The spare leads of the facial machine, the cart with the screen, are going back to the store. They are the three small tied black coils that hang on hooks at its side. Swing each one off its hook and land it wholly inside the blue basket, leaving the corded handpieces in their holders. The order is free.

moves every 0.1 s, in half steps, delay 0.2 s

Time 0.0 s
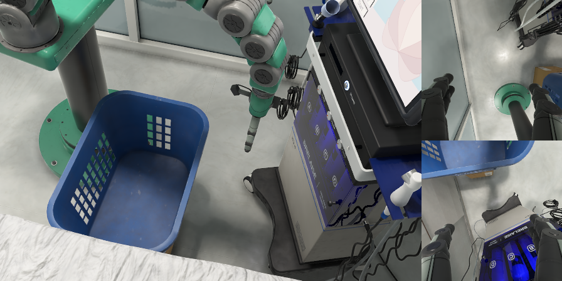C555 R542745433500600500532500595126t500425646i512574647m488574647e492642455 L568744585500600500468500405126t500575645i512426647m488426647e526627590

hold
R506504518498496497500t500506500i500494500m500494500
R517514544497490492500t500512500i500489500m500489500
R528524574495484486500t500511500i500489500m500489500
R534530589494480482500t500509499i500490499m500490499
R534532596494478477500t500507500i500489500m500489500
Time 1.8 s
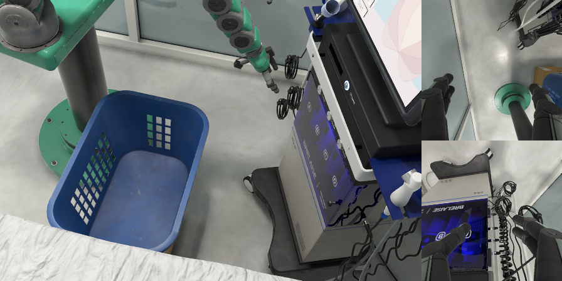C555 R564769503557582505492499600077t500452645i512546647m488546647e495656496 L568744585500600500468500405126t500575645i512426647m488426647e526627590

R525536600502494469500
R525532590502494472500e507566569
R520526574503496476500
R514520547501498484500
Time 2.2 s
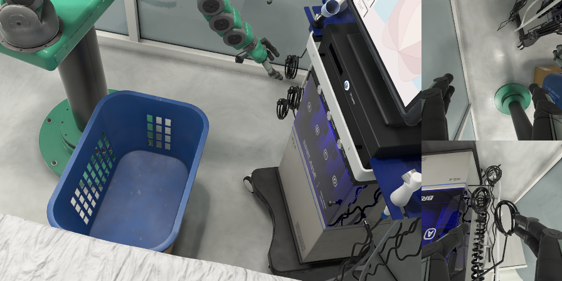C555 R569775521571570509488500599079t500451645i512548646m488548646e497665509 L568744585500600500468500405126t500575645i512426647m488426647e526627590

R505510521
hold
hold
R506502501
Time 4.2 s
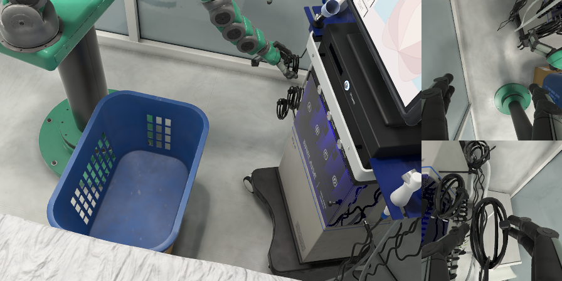C555 R585787533577563511486500599064t500453645i512534647m488533647e504687521 L568744585500600500468500405126t500575645i512426647m488426647e526627590

Rm500495500
R500496500t500503501i500498500m500499500
R500480500t500507500i500495499m500498499
R497464500t500510500i500492499m500495499
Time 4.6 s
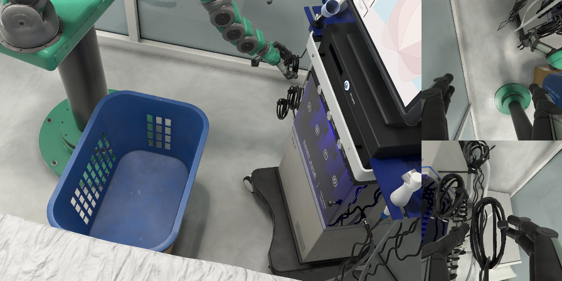C555 R585787533577563511486499599062t500453645i512535647m488529647e504687520 L568744585500600500468500405126t500575645i512426647m488426647e526627590

R483460497
R468470496t500509499i500491499m500493499
R457482494498500501500t500508499i500491499m500494499
R451490493t500509499i500491499m500494499
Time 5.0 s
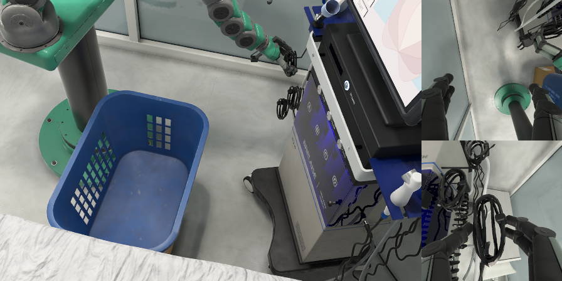C555 R583780532577563511486499599051t500460645i512530646m488525646e502681520 L568744585500600500468500405126t500575645i512426647m488426647e526627590

R449496494t500509499
R450502496t500510499i500494499m500496500
R472500498t500507499i500492499m500495500
Rt500506499i500491498
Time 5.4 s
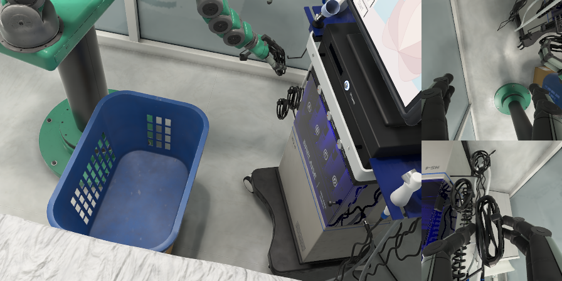C555 R572779531577563511486500599038t500466645i512524646m488519645e498675519 L568744585500600500468500405126t500575645i512426647m488426647e526627590

Rt500506499i500490498m500495499
Rt500507499
R495500496500500503500
R477496477497504507500i500490498m500498500
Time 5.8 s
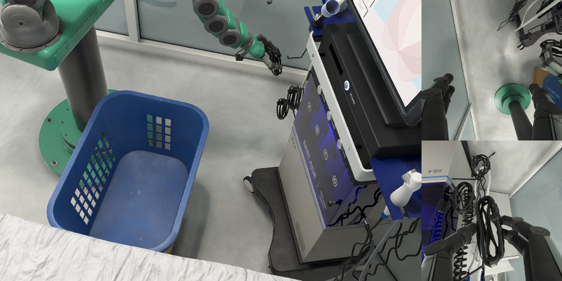C555 R571779531577563511486500599034t500467645i512523646m488515645e497675519 L568744585500600500468500405126t500575645i512426647m488426647e526627590

R454490456495508511500t500508499e484468477
R436484437493512515500e476454470
R427482429492514516500e475448471
R422484425491512519500
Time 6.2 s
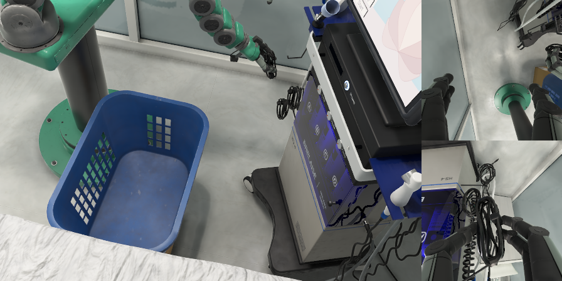C555 R562777523573568505491502600034t500468645i512523647m488514645e494669515 L568744585500600500468500405126t500575645i512426647m488426647e526627590

R422482425492512520500
R420486422495512521500
R420488422495512521500
R423490422495512521500
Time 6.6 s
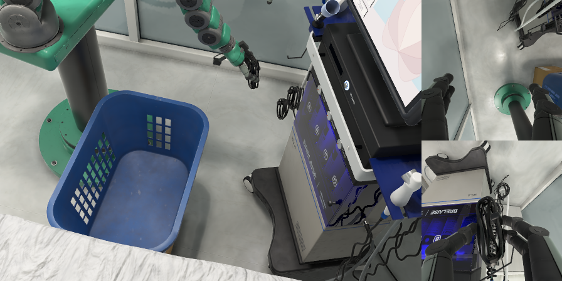C555 R545774507564577496499506600034t500468645i512523647m488514645e488658508 L568744585500600500468500405126t500575645i512426647m488426647e526627590

R420496422496510522500e475466451
R420500422499510523500
R422504421501512522500
R422510421499512520500
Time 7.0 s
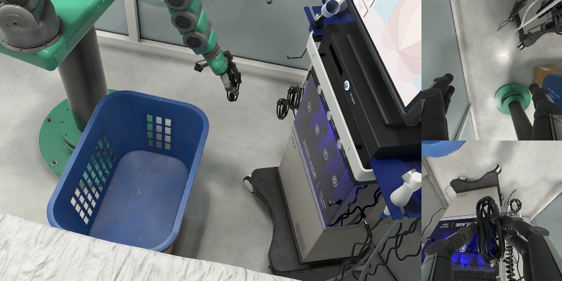C555 R528773491551585490505508600034t500468645i512523647m488514645e483651498 L568744585500600500468500405126t500575645i512426647m488426647e526627590

R422516421501510522500
R420522422502510520500
R421526423502512520500
R424532424504512519500
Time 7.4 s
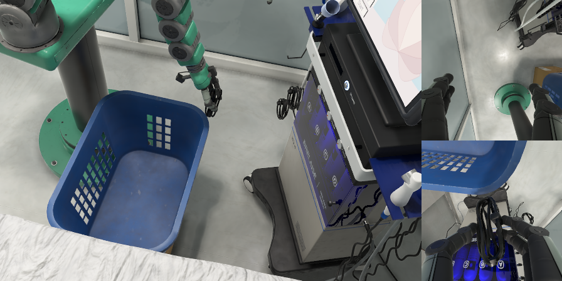C555 R512776475538592488511508599033t500468645i512523647m488514645e479649485 L568744585500600500468500405126t500575645i512426647m488426647e526627590

R427536424504512519500
R428540426504512519500
R427544429506512518500
R429550430506512515500
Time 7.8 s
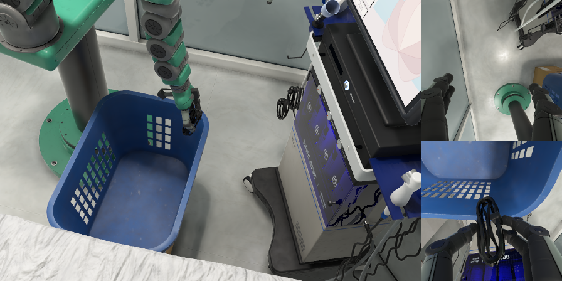C555 R496783460525596489519507598033t500468645i512523647m488514645e476653469 L568744585500600500468500405126t500575645i512426647m488426647e526627590

R431552431506512515500
R433556433506512515500
R434560434507512517500
R435564436509512516500
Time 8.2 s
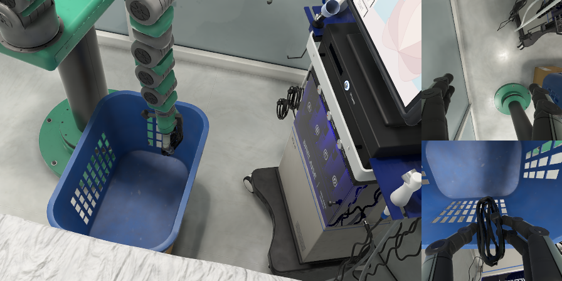C555 R481794445513599492526504596033t500468645i512523647m488514645e473662450 L568744585500600500468500405126t500575645i512426647m488426647e526627590

R440566437508512514500i500489497
R440572440508510511500
R439574442508510511500
R443578444508510511500
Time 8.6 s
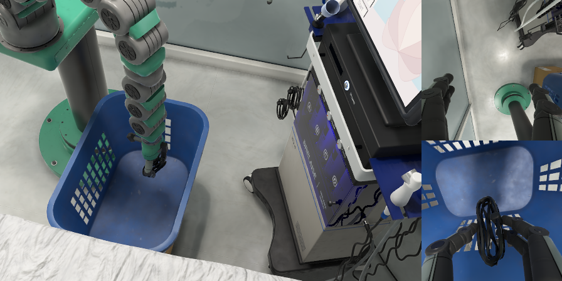C555 R469807434504600497533501594033t500468645i512523647m488514645e469672436 L568744585500600500468500405126t500575645i512426647m488426647e526627590

R449580445508508511500
R448584451510508510500
R454586449509506509500
R457592457510504507500
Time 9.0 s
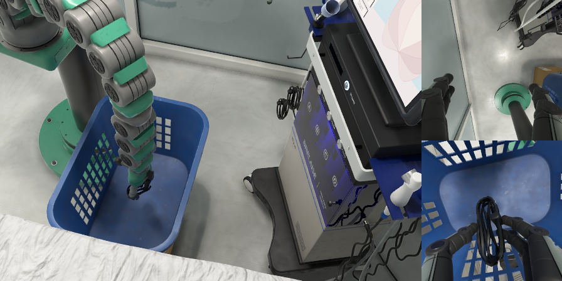C555 R456826421495600506540497592033t500468645i512523647m488514645e460693415 L568744585500600500468500405126t500575645i512426647m488426647e526627590

R465596461510502507500
R474598470510500507500e485602472
R482594481507498507500
R494574492505496504500
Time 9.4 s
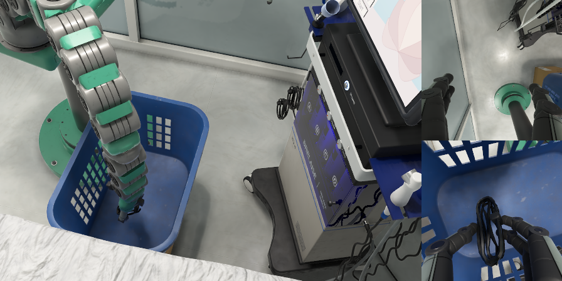C555 R448846412489598514542491590033t500468645i512523647m488514645e453714405 L568744585500600500468500405126t500575645i512426647m488426647e526627590

R504554492t500506499i500491498
R513540494500498500500t500502500i500497499m500499500 L500500500
R517534493500498500500t500499500i500501500m500500499
R512520496t500499500i500502500m500501499
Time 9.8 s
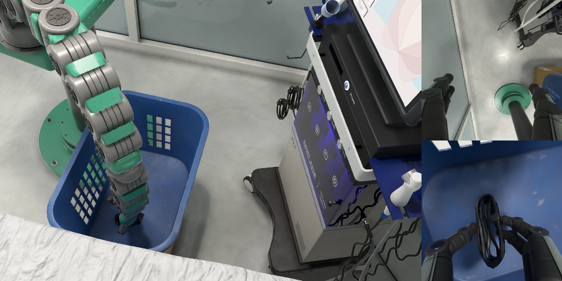C555 R447858411487598517540490591034t500468645i512523647m488515646e453725404 L568744585500600500468500405126t500575645i512426647m488426647e526627590

Rt500498500i500502500m500502500
Rt500498500i500503500m500503500
Rt500495500i500507500m500508501
Rt500488500i500515500m500523501
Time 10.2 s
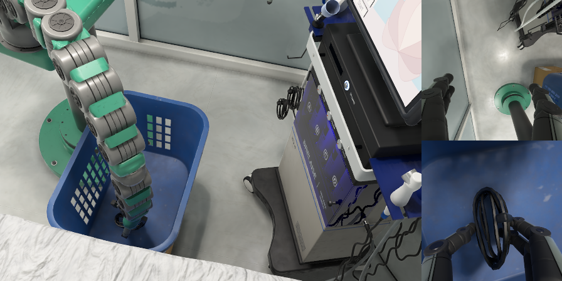C555 R449861410487598517540489591040t500465645i512526647m488517645e455730405 L568744585500600500468500405126t500575645i512426647m488426647e526627590

Rt500481500i500522499m500529501
Rt500480499i500521498m500524500
Rt500491500i500511500m500513500
Rt500500499i500502500
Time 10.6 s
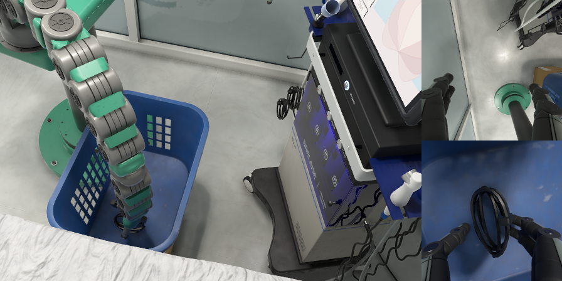C555 R449861410487598517540489591074t500450646i512543647m488540647e454730405 L568744585500600500468500405126t500575645i512426647m488426647e526627590

Rt500505500
Rt500506500
Rt500505500
R501478502496500498500
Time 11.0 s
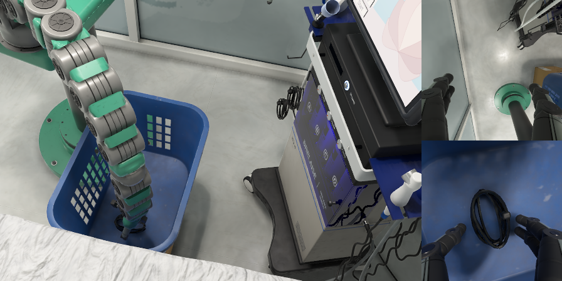C555 R449861410487598517540489591083t500448645i512549646m488548647e454730405 L568744585500600500468500405126t500575645i512426647m488426647e526627590

R505446507492500496500
R512418516490498493500
R522404521489498491500
R528398532489496491500
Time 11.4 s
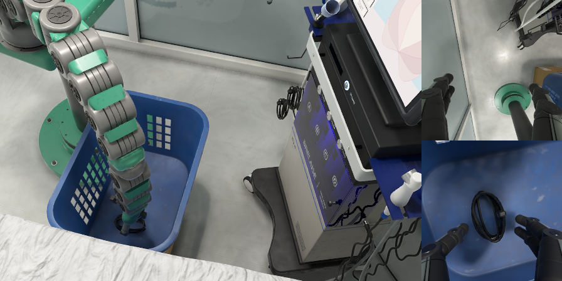C555 R451851412490599512539493592080t500451645i512548646m488548647e456719406 L568744585500600500468500405126t500575645i512426647m488426647e526627590

R532402538489494491500
R539406541487492489500
R544408545489492488500
R549414551492492489500
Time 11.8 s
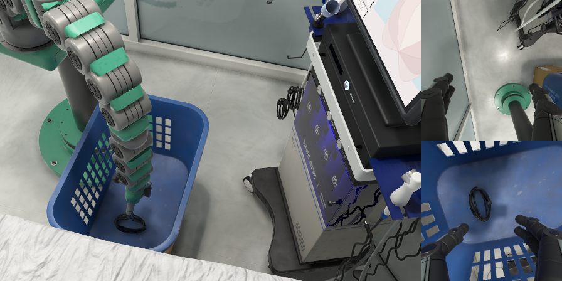C555 R458831419497600502535499594080t500451645i512548646m488548647e461698416 L568744585500600500468500405126t500575645i512426647m488426647e526627590

R553416553492490489500
R558422554491488487500
R556426558492488486500
R563430558492488486500
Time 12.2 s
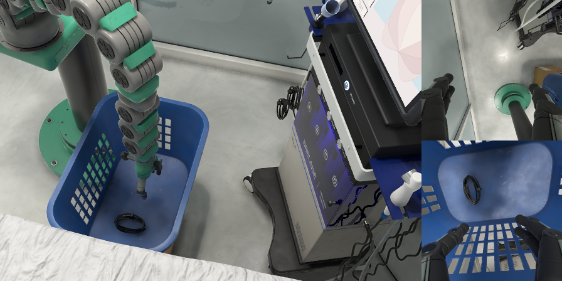C555 R468813429506600495528503596080t500451645i512548646m488548647e468681431 L568744585500600500468500405126t500575645i512426647m488426647e526627590

R563434561494488487500
R568438562494488485500
R571442562494488482500e513450567
R570450563496488483500e514458564
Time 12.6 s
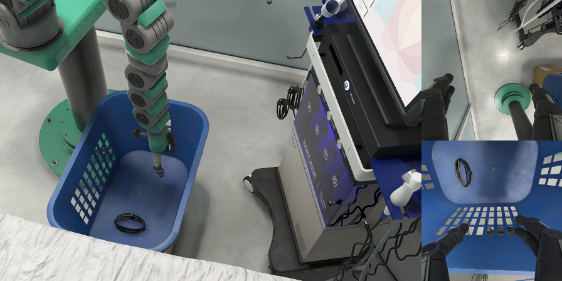C555 R482799442517598490521507598080t500451645i512548646m488548647e473667448 L568744585500600500468500405126t500575645i512426647m488426647e526627590

R572454564496488483500e516464567
R578460565496488483500e519472568
R579466567496488481500
R582474567496490481500
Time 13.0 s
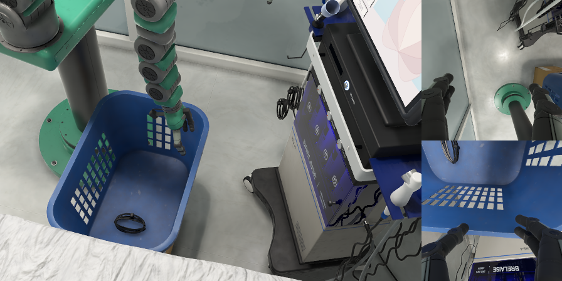C555 R498789455530595488513509599080t500451645i512548646m488548647e477659463 L568744585500600500468500405126t500575645i512426647m488426647e526627590

R582480567499490481500
R586486566499490481500
R585490565499492481500
R585498565501492480500e526520548
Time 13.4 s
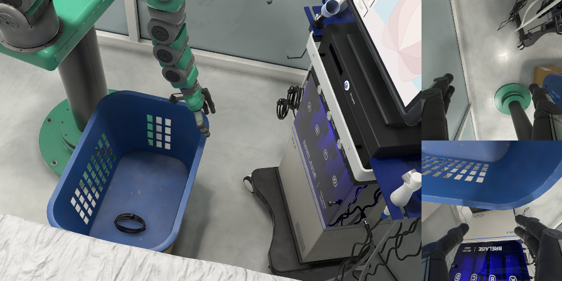C555 R513784467541591488508509599080t500451645i512548646m488548647e481658474 L568744585500600500468500405126t500575645i512426647m488426647e526627590

R587506564501492480500e528530539
R588512562501492480500e531538540
R590514561501494480500e532542541
R587520561503494480500e531548537
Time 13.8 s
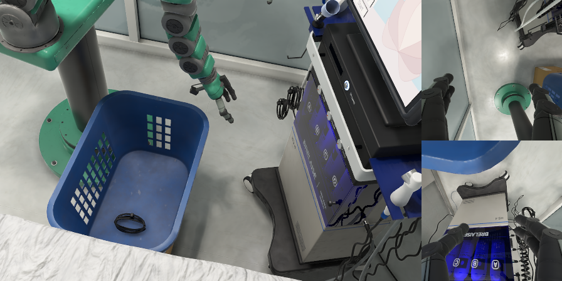C555 R534785483554583491503509600080t500451645i512548646m488548647e488664488 L568744585500600500468500405126t500575645i512426647m488426647e526627590

R589524560503494480500e533556536
R588528558503492480500e530560535
R588528558505492479500
R587530556505492479500
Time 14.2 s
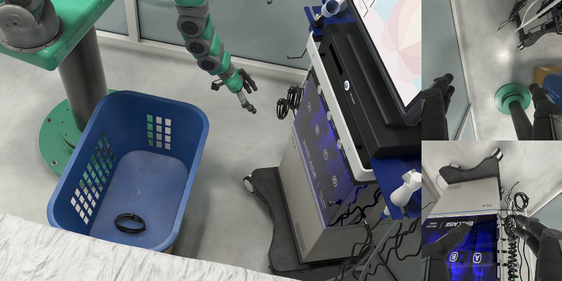C555 R553789496565576495500507600080t500451645i512548646m488548647e495674497 L568744585500600500468500405126t500575645i512426647m488426647e526627590

R585528557505492479500
R577528550506494481500
R562522539507494485500
R539514524503496490500
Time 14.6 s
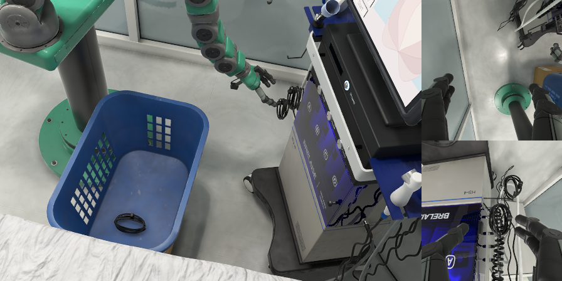C555 R570795508574567501495504600080t500451645i512548646m488548647e501687505 L568744585500600500468500405126t500575645i512426647m488426647e526627590

R514506510
hold
hold
hold
